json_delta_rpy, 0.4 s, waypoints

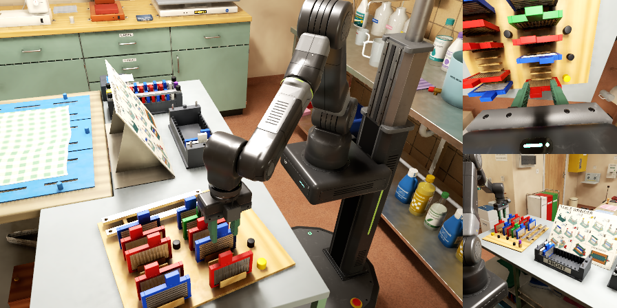R 533 332 972, 0 0 -100, -99 -15 0, 42. Base. Camera 730 931 1630, -27 -78 -57, -95 31 3

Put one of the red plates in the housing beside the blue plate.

{"arm": {"position": {"x": 7.6, "y": 39.3, "z": -5.4}, "rotation": {"roll": -0.1, "pitch": 0.1, "yaw": 0.4}}, "base": {"forward": 0.1, "left": -0.1, "turn_left": 0.0}}
